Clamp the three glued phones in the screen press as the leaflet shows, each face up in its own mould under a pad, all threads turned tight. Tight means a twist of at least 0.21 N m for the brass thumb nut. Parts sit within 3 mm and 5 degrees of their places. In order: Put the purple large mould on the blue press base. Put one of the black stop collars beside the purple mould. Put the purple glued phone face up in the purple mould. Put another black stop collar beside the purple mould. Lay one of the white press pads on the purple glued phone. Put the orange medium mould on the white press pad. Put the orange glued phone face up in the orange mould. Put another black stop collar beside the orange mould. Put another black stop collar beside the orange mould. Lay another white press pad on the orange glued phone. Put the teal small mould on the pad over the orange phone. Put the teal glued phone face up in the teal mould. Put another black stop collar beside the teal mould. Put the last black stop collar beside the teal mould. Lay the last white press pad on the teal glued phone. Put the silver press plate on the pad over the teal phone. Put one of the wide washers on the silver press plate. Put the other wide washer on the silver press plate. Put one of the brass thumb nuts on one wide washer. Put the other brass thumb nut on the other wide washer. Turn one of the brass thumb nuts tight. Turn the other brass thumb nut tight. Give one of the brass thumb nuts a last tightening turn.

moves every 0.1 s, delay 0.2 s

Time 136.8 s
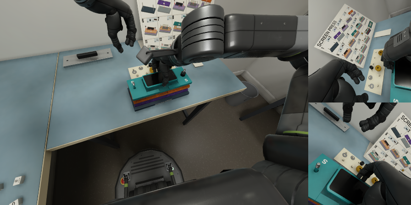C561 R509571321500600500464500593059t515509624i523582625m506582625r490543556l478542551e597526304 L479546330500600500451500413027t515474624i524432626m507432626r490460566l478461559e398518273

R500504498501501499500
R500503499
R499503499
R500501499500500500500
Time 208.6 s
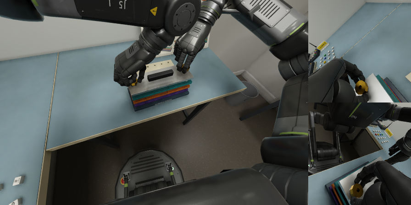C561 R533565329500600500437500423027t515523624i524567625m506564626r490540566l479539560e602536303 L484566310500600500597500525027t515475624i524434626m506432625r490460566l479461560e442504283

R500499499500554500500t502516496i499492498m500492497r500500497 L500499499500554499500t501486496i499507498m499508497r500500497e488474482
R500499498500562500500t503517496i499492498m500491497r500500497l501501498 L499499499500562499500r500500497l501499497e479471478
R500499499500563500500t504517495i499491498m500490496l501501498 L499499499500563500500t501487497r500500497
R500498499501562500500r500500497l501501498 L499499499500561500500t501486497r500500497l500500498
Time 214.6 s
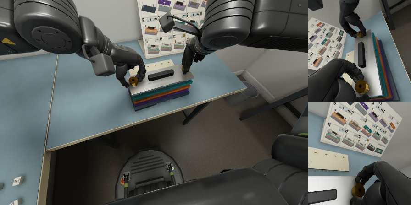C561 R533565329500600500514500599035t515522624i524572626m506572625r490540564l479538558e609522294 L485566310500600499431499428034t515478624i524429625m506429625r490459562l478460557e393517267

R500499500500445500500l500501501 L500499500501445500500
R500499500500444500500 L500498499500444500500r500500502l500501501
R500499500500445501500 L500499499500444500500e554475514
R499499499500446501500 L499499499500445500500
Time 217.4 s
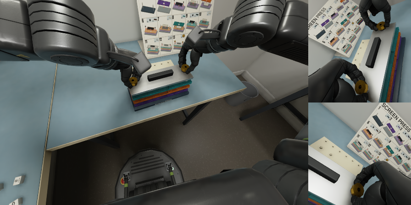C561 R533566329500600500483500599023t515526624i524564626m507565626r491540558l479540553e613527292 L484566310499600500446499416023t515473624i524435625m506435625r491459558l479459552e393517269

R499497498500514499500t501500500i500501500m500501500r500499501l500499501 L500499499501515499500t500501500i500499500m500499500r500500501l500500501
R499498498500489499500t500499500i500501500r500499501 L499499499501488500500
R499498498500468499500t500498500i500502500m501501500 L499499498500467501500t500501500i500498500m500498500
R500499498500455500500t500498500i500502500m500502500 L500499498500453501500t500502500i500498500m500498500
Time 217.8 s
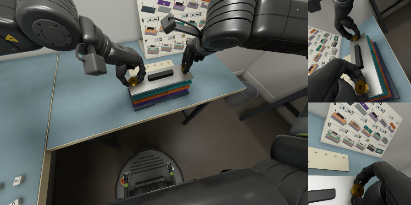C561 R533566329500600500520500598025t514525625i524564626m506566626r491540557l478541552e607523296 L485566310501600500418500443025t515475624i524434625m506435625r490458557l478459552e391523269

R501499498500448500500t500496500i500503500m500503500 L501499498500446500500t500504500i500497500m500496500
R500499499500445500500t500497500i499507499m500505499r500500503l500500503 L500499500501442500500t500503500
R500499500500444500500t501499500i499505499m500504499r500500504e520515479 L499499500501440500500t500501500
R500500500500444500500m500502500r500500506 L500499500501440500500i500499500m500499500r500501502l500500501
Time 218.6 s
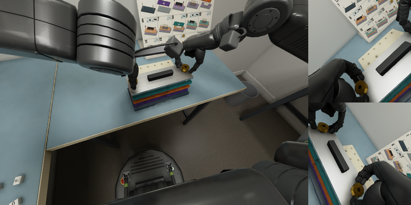C561 R533566329501600500416501554036t515521625i524572625m507573626r491540564l478540556e622534283 L484567310501600500529500404033t515478624i524429625m506430625r490459560l479460554e414504276

R498499499500440500500l501500502 L499499498500438500500l500500502e554481499
R499498498500441500500t500503500i500498500m500497500l501499502 L499498499500438500500t500497500i500503500m500502500r500501503l500499503e543495504
R499498498500441500500t500506500i500495500m500495500l501499502 L500498499500438500500t500495500i500505500m500504500e525524519
R498499499500445500500m500495500 L500499499500443500500t500495500m500504500
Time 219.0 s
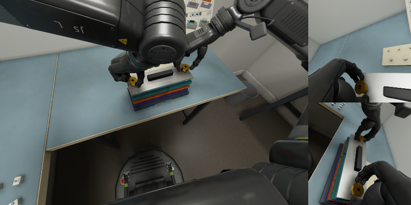C561 R533566329501600500401500483035t515521625i524572625m507572625r491540565l478540558e615536291 L484566310500600500588500453034t515478624i524428625m506429625r490459564l479461557e434497278

R498500500500462500500t500505500i500495500m500495500 L499500499500461500500t500496500i500505500m500504500
R499499499500482500500t499500500i500495500m500495500 Lt500501500i500505500m500504500
Ri501500500m500495500 L499499497500496500500t500501500i499505500m500499500
Rt500505498i500498499m500499499 Lt500498500i499500500m500501500
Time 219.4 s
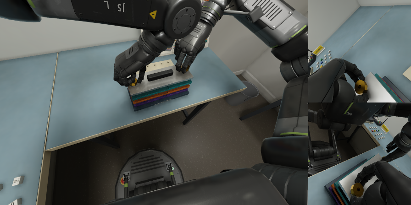C561 R533565329499600500434499425027t516525625i524567625m507566625r491540566l479539559e602537302 L484566310500600500598500522026t515474625i524434625m506432625r490460566l479461560e441503283

R500499499t501515497i499496499m500497498r499501499l500500498 Lt501489498i499503499m500503499r500499498l500500499
R500499499500512500500t502522494i498491498m499493497r500500497e509497493 L500500499500512500500t501481495i499507497m500508497r500500497l500500497
R499498498501533500500t502522493i498490497m499491496l501500497 L500499499500534500500t501478494i499510497m499509497e492494496
R499498498501553500500i499489497m499490496r500500497 L499499498500553499500t500486496i499507498m500506498r500500497l501500497e488475483
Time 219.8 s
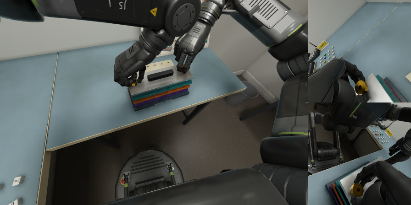C561 R533566329500600500437500423025t515526624i524566625m507565625r490540565l479539559e602537303 L484566310500600500597500526025t515474625i524435626m506433625r490460566l479461559e442504283

R499498498501562500500t503521494r500500497l501501497 L499499498500562499500r500500497l501499498e480471478
R499498498500563500500t504521494r500500497 L498499498500562500500t500486496i498508498m500507498r500500497l501499498
R499498498500562500500i498490497r500500497l500500498 L498499499500561500500t500483495m500508497r500500497l500500498
R499498499500560501500r500500497l500500498 L498499499500559500500t500481494i498510497m499509497r500500497l500500498
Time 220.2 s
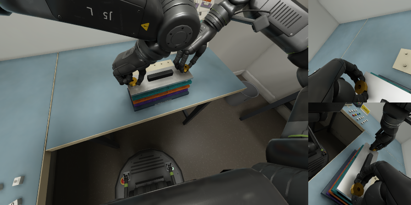C561 R533566329500600500406501467023t514527624i524565625m506565625r490540562l479539556e612536294 L484566310500600500596500471023t516472624i524435625m506434625r490460562l479460556e437497278

R498498498501558501500e515492479 L498499499500557499500t500480494l500500498
R498498498501556501500 L499499499500556499500r500499498l500499498
R498498498501555500500t505521494r499501499l500501498 L498499499500555499500m500508497
R498498498501555500500 L498500499500555499500
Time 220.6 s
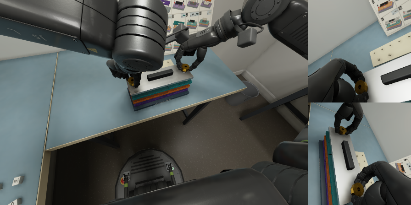C561 R533566329500600499409501542023t514527624i524565625m506565625r491540558l479540553e621535284 L484566310500600500549500413022t516472624i524435625m506434625r491460559l479460553e421497275

R498497499500556500500e481482520 L498500499500555499500t499481494r499499499l500499499
R498497499500557500500r500501499l500501499 L498499500500556499500
R498497499501556500500e465475530 L498499500500555499500
R497498499501553500500 L498499500500552499500r500499499
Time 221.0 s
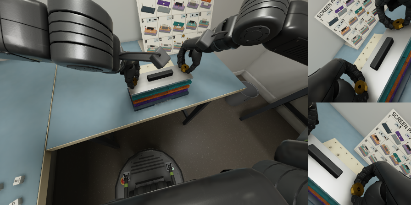C561 R533566329500600499458501591022t514528624i524565625m505565625r490540557l479541551e619530286 L484567310500600500480500402022t516472624i523436625m506434625r490459557l479459552e402507270

R498497499501546500500t503515496i499492498m500493498r500501500 L499499500500545499500t499486496i499507498m500506498
R498497499501528499500t501504499i500498499m500498499r499500500 L499499501500528499500t500496499i500502499m500502499e493524504
R498497499501505499500t500499500i500501500m500501500r500499500 L499499501500504499500t500501500i500499500m500499500r500501501
R498498499500478499500t501499500i500502500r500499500e516503488 L499499500499478499500t500501500i500498500m500498500
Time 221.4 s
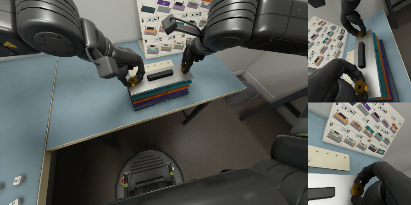C561 R533566329499600499529501596023t514527624i524566625m505565625r490541557l478542551e604522298 L485566310499600500420500440023t515473624i524436625m506434625r490458556l478458551e391521268

R499498499500459500500t501498500i500502500m500501500 L499499500499460500500t499501500i500498500m500498500
R500498499500448500500t501498500i500502500m500502500 L500499499500450500500t500502500i500498500m500498500
R500498498500444500500t500496500i500504500m500504500r500500502l500499501 L500499500500446500500t500504500i499497500m500496500
R500499499500442500500m501505499r500501504l501497503 L500499500501444500500t500503500i499497500m500497500
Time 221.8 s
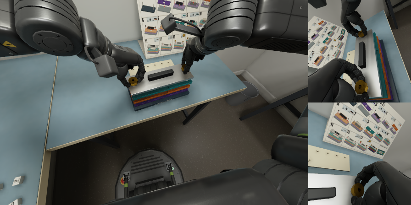C561 R533566329501600499509501600027t514525625i524568625m505567626r490541557l478542551e609523294 L485566310500600500433500425027t515475624i524433625m506432625r490459557l478458551e393517268

R500499499501442500500m501503500r500500505l500498505e521517478 L499499500500444500500i500497500m500499500r500500502l500501501
R500499500501443501500t501500500 L499499499500445500500r500502503l501502503
R500499499500444501500l500500502 L499499499500446500500r500501505l500501503
R499500499500443500500r500500502l500501503 L499500499500446500500m500499500l500501505e553483513
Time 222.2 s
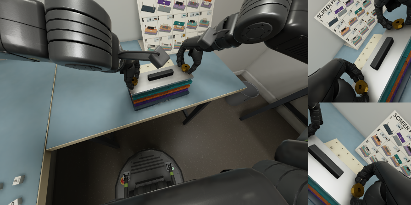C561 R533566329501600499440501580035t514522625i524572625m506572625r490541560l479539554e621532284 L485566310500600500496500400034t515478624i523429625m506429625r490459558l478458552e406506272

R499499500500441500500r500500502 L500499499500444501500l500501504
R499499499501439500500r500500502 L500499499500442501500r500500502l501501504e552489509
R499499499500438500500r500500502l501500501 L500499498500442501500r500500502e550488503
R499499498500438500500t500505500i500495500m500495500r500500502l501499502 L499499498500442500500t500495500i500504500m500504500r500500503l500500502
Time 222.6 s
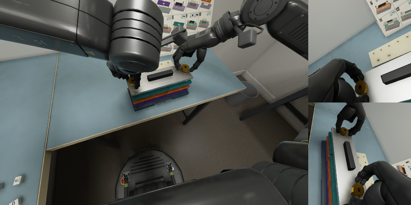C561 R533566329500600500401500510035t515522624i524572625m506572626r490540563l478540558e617536289 L484567311500600500569500428034t515478624i524429625m506428625r490460563l478461557e429498278

R498498498500438500500r500500502e460500536 L499498498501442500500i500505500l500500501e527517515
R499498498500447500500t500505500i500495500m500494500 L499498499500450500500t500495500i500505500m500504500e512530521
R498499499500467500500t499500500i500495500m500494500 L499499499500469500500t500495500i500505500m500504500
R499499499500494499500i500495500m500497500 L499500499500495500500t500498500i500501500m500501500
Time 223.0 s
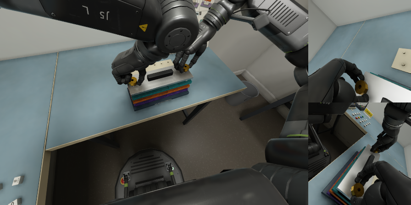C561 R533566329500600500417500444029t515525625i524568625m506568626r490540566l479539560e607536298 L484566310500600500599500485029t515475625i524432625m506431625r490460565l479461559e439498280

R500499498501527499500t500507498i499497499m500498499l500500499 L500499498501525500500t501491498i499503499m500503499r500499499l500500499e496486491
R501499498501549499500t501516496i499495498m500496498r500500497l500500498 L500500498500547500500t503484495i499506498m500505498r500500497l500500497e490471480
R501499499501561500500t503523493i498492497m500492496l501500497 L499499498500558500500t502481494i499508497m500507497l501500497
R500498499500563500500t505521494i499491497r500500497e537497463 L498499498500560500500t500481494i499509498m500508497r500500497e467487485
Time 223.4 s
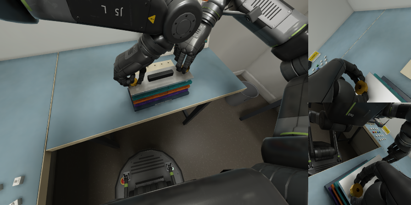C561 R533566329500600500428500431026t514524625i524565626m506565626r490540566l479539560e604536301 L485566310500600500600500501025t515474625i524434626m506433625r490460565l479461559e440502282

R499498499500563500500i498490497m499490496r500500497l501501497 L498499499500560499500t499483495r500500497l501499498
R498498498501561500500t506519495i498489497r500500497 L498499499500558500500t498483495l501500498
R498498498501559501500r500500497l500500498 L498499499500556500500r500500497l500500498e450509489
R498498498501557501500r500500497l500500498 L498499499500554500500t498482494l500500498
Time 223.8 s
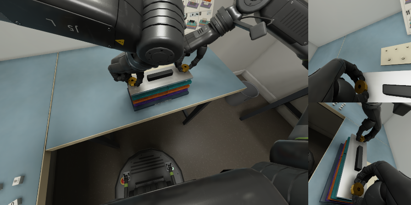C561 R533566329501600500400501501023t513528624i524566625m506565625r490540562l479539557e617535289 L484566310500600500574500433022t517472624i524435625m506433625r490460562l479461556e429495276

R498498498501556501500 L498499500500553499500r500499497l500500498
R498498498501555500500t506520494r500501497l500501498e493485507 L498499500500553499500
R498497498501556500500 L498499500500554499500t498482494l500499498
R498497498501557501500 L498499500501554499500
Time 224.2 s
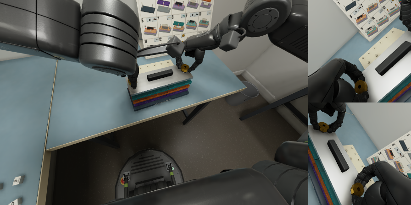C561 R533566329501600499426501568022t513528624i523566625m505565625r490540559l479540554e621533283 L484567310500600499514499401022t517472624i524435625m506433625r491460559l479460553e411500272

R498498499501557501500t503511497i499494498m500495498e466475530 L499499500501554499500t499490498i499504499m500504499e465532489
R497498499501556500500t500501500i500499500m500499500r500499501l500500501 L499499500500553499500t500499500i500501500m500501500l500501501
R498497499501551500500t500499500i500501500m500501500 L499499500500548499500t500501500i500499500m500499500l500501501
R498497499501534500500t500498500i500501500m500501500 L499499500500532499500t500501500i500498500m500498500e490530505
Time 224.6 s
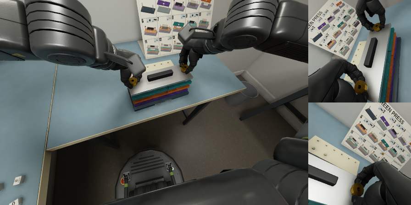C561 R533566329500600499489501599023t514528624i523566625m505565625r490541557l479541552e614526291 L484567310500600500448499414023t517472624i524435625m506434625r491459557l479459552e395512268

R499498499501516500500t501498500i500502500m500501500 L499499500501515499500t499501500i500498500m500497500
Rt501498500i500503500m500502499 Lt499502500i500497500m500497500
Rt502497500i500504500m500504499r500500502l500500502 Lt499503500i500497500
Rm501504499r500500504l500500503 Lt499503499
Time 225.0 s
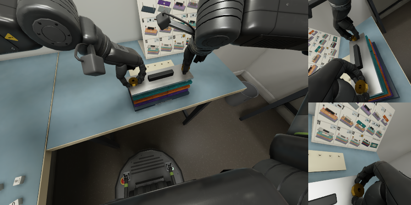C561 R533566329500600500536500593028t512524624i523568625m505568626r491540558l478541553e603520298 L485567310500600500416500446027t518475625i524433626m506432625r491459557l478460552e392522268

Rm501503500r500499503 Li500498500r500500501l501500501
R499499499500497499500t501500500r500500502 L499499499500497500500t499501500r500501504l500500502
R499499499500482500500r500500502l500500502 L500499499500482500500i500499500m500499501l500499504
R500498498500464500500 L500499498500465500500l500500504
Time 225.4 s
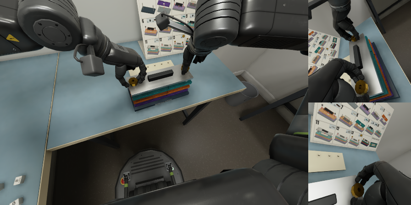C561 R533566329500600500536500593035t514522624i524571625m506572625r491540562l478541556e603520298 L485567310500600500416500446033t517478624i524430626m506430625r491459558l479460553e391522269

R502498498500450500500r500500502e539520470 L501499498500452500500t499500500m500499500r499499504
R502498498500445500500r499500503l501499502 L501498498500447500500l500500502e528464505
R501499499500443500500 L500499500500445500500r500499503l500500502
R500499500500444500500 L500498500501445500500r500500502
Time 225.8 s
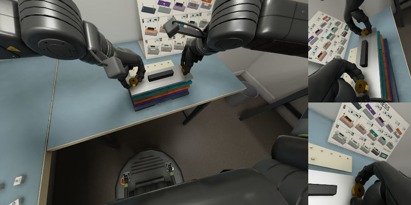C561 R533566329500600499500501600035t515522624i524572625m506572625r491540564l478540558e611524293 L484567310500600500440500420034t516478624i524429626m506429626r490460562l478460557e394515268

R499499500501444501500 L500499500501446500500e549472515
R499499500501445501500 L500499499500446500500
R500498500500445501500 L499499499500447500500l501501501e553478511
R499499499500443500500e491511514 L499499498500444501500
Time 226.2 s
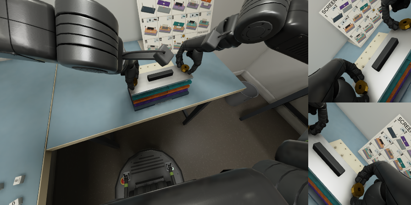C561 R533566329501600499434501575035t515522624i524572625m506572625r490540566l479540559e621532284 L484567310500600500505500400034t515478624i524429626m506428625r490460565l478460559e408503272

R499499499500440500500 L499499499500442501500
R499499499500437500500 L500499499500440500500
R499499499500436500500t500502500i500498500m500499500 L500500499500439500500t500499500i500502500m500501500e543501509
R498499499500436500500t500505500i500495500m500496500 L499499499500439500500t500495500i500506500m500504500e532515515
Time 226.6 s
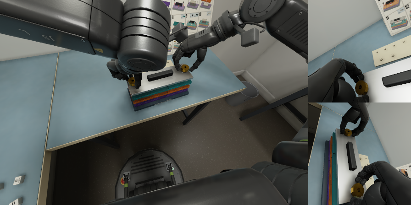C561 R533566329501600500401501513035t515522624i524572625m506572625r490540566l479540559e619536287 L484567310500600500569500428035t515478624i524429626m506428625r490460566l479461560e428497277

R499499498500439500500i500495500 L499499498500441500500e521527520
R499498499500455500500t500505500i500495500m500496500 L499499498500457500500t500496500i500506500m500504500
R499499499500478500500t500499500i500495500m500496500 L499499498500480500500t500496500i500501500m500504500
R500499498501512500500i500499500m500496501 L500499498500512500500t500497499i499502499m500501499
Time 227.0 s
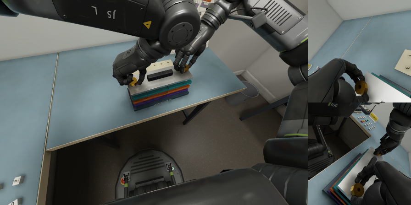C561 R533566329500600500422500437028t515525624i524568625m506569625r490540566l479540559e605537300 L484566310500600500600500498027t515475624i524433626m506431625r490460566l479461560e439501282

R500499498501540499500m500496500 L500499498500538500500t501489497i499505498m500503498r500500498l500499498e490487491
R500499499500557499500t500503499i500497499m500500499 L500499498500555500500t501483495i499509497m500506497r500500497l501500497e481483487
R500498499500562500500t501511498i499493499m500496498r500501499l500500499e538496464 L499499499500560500500t500481494i499511497m500508497
R499498499501563501500t502518496i499490498m500493497r500500497l500500497 L499499499500561499500t500482495r500500497l501500497
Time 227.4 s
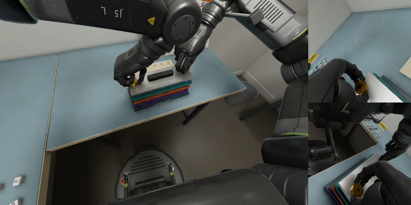C561 R533566329500600500422500438027t515524625i524566626m506566626r490540566l479540559e606538299 L485567310500600500600500496025t516473624i524434625m506433625r490460565l479461559e440502282

R499498499501561501500t502521494i498489497m499489496 L498498499500559499500m500508498r500500497
R499498500501560501500t502519495r500500497 L498499499500558499500l500500498e451507489
R499498500501557500500t502520494i498489496m499489496r500500497l501501498 L499499499501556500500r500500497l500500498
R499498500501556500500l501501498 L499499499501555500500
